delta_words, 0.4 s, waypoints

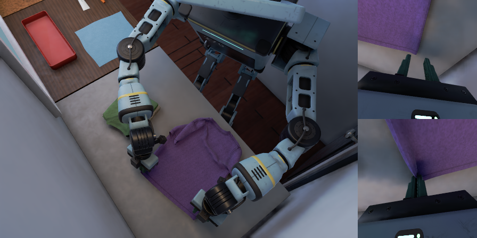R -111 1022 270, -6 98 -21, 76 -10 -64, 3. L 100 978 99, -18 98 -11, 76 7 -65, 34. Base. Camera 1827, 2 90 43, 100 -2 0

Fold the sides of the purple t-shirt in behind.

R right 0 open 1 L right 16 up 18 away 24 cw 3 tipright 4 B500500500
